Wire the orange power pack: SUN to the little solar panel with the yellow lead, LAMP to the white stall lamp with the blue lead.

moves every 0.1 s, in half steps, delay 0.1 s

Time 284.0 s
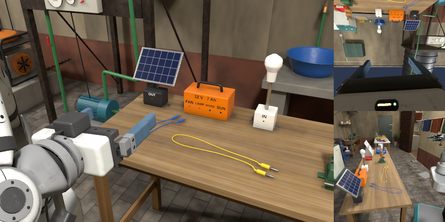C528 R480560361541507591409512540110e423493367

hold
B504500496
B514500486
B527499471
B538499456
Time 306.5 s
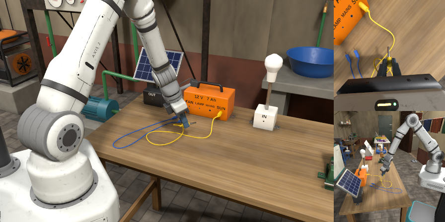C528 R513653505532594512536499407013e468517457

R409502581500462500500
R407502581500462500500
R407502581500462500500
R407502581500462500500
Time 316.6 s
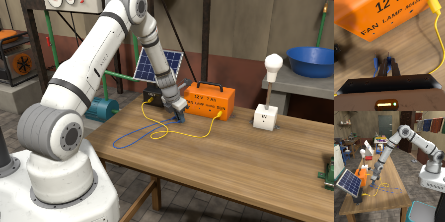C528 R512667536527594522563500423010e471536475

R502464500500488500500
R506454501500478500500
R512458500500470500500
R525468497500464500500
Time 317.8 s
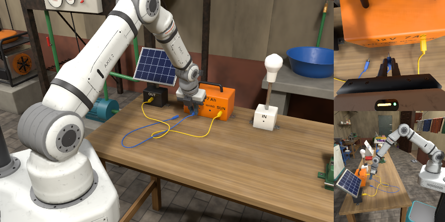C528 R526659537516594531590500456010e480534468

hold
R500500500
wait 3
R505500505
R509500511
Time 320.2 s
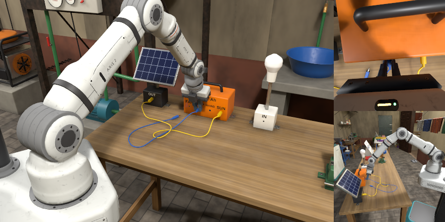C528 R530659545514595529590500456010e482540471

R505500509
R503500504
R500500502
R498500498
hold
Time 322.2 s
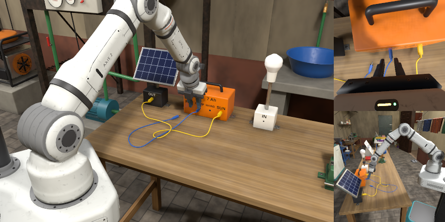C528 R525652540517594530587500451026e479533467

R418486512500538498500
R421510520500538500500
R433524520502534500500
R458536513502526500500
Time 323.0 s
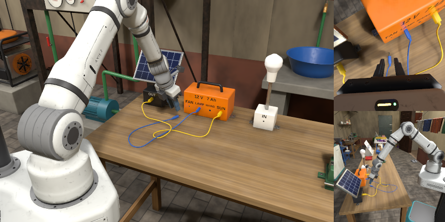C528 R506656544527594523565499424026e465531474

hold
hold
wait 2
R500516500502502500500
R500534502
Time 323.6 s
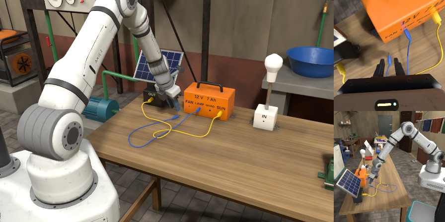C528 R506656543527594523565499424026e465531474

R500546500500502500500
R500544502500502500500
R500536500
R500526500
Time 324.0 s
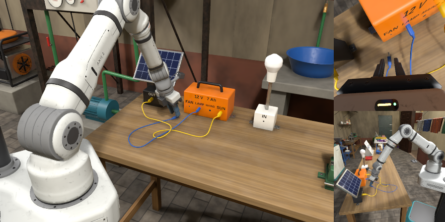C528 R506664544527593523564500423026e466535477

R500512500
hold
hold
R500500500500500500473
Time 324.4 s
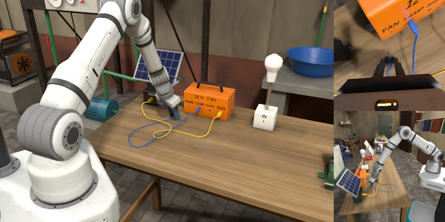C528 R506667544528593523564500423026e467538478

hold
hold
hold
hold
hold
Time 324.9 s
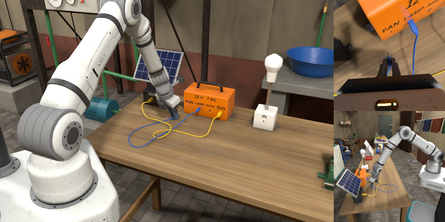C528 R506667544527593523564500423011e467538478

hold
hold
R500474498500498500500
R504450497500496500500
R522426487500492500500
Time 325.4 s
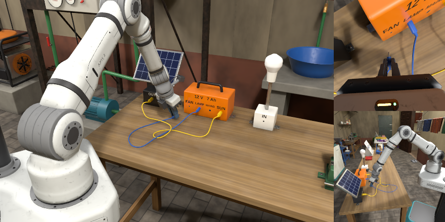C528 R506664544527593523565500424010e466537478

R545428476500490500500
R573446463500486500500
R593476453500486500500
R601498449500486500500
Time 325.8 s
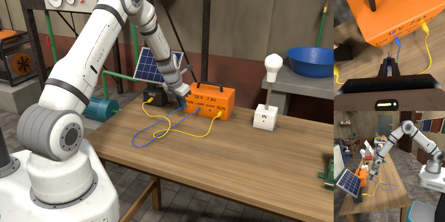C528 R516652538525593525570500429010e469528470

R603506449498486500500
R603508449498484500500
R603508449500484498500
R604508447500484498500
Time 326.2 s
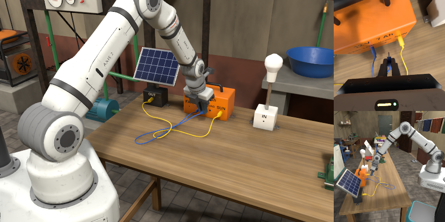C528 R534653529522594527576500435010e482530463

R604508447500486498500
R603506449500486500500
R603508449500486500500
R603508449500484498500
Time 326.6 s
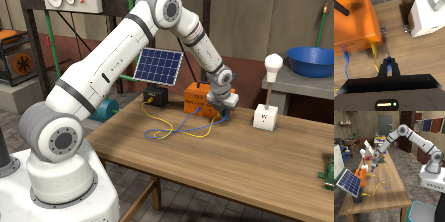C528 R558655518519593530583501444010e494535456

R601510449500484498500
R597510452498486500500
R590508461498490500500
R572510477500494498500
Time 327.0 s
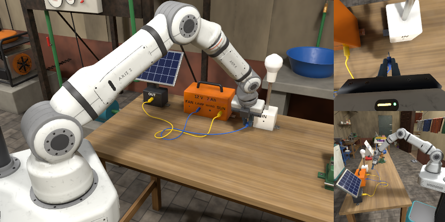C528 R578657508516594531588500453010e506543450

R549510492500496498500
R526506501
hold
hold
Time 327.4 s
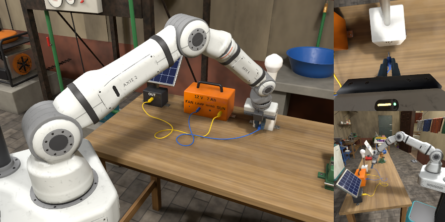C528 R587659506516594532590500455010e511551448

hold
hold
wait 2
R505500507
R511500511
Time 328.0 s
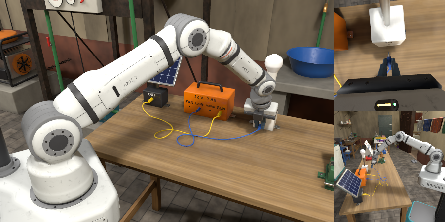C528 R587659507516593532589500455010e511551448

R512500516
R512500518
R512500518
R510500515
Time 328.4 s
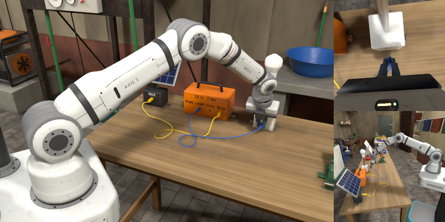C528 R589659510516594532589500455010e512554449

R506500513
R505498511502500500500
hold
R501500504
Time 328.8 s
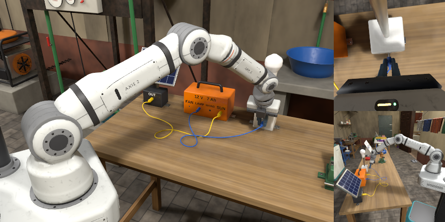C528 R590659512516593532589500455010e513557450

R501500504
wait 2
R505500511
R510500519
R511500524
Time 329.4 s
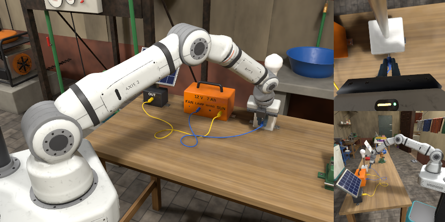C528 R591659512516593532589500455010e513558451

R509500521
R509500521
hold
hold
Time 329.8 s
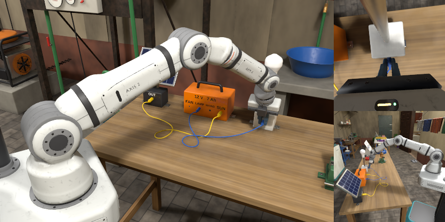C528 R592659514515594531590501455010e513561452

R505500511
R501500506
R500500502
R498500498
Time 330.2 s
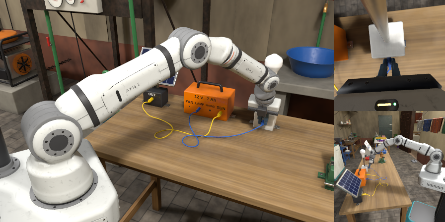C528 R592659514515594531590500455010e513560452

hold
hold
hold
R498498498500500500530
hold
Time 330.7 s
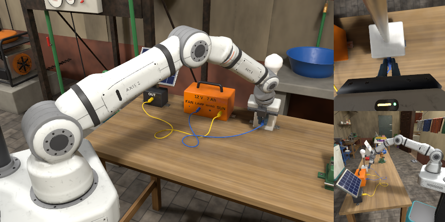C528 R592659514516593532590500455010e513559451

hold
hold
hold
hold
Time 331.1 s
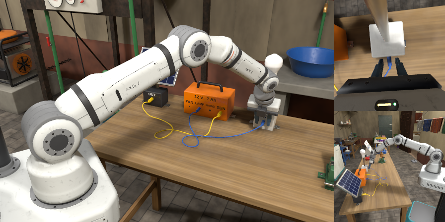C528 R591659514516593532590500455033e513559451

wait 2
R497490494
R490472483
R484450468
R478434455
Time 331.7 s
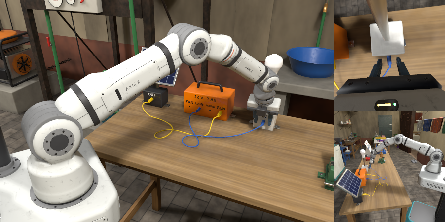C528 R591657513516593532590500455040e512556450

R471428442498500502540
R465428431498500502540
R463434427500500500540
R463442429500500500540
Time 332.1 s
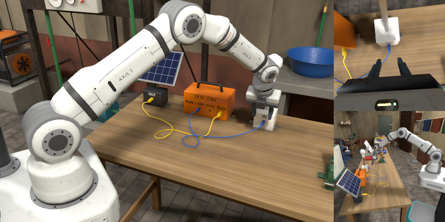C528 R586645504516593532589500455046e507539443

R470454438500500502540
R476466453498500502540
R486480470500500500532
R492490487
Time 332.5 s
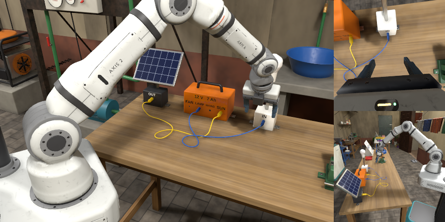C528 R579633489516593532589500455087e501526435

hold
hold
hold
R500500500
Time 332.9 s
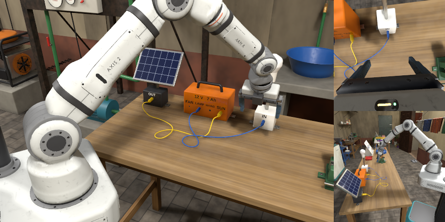C528 R578632488516593532589500455110e500524434

hold
hold
hold
hold
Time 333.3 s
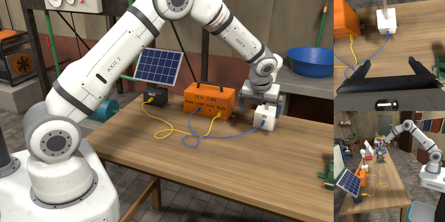C528 R578632488516593532589500455110e500524434

hold
hold
hold
hold
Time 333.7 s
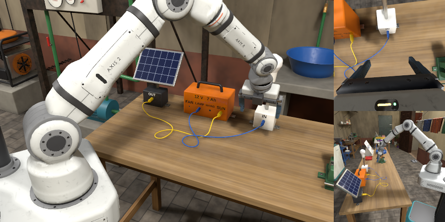C528 R578632488516593532589500455110e500524434

done
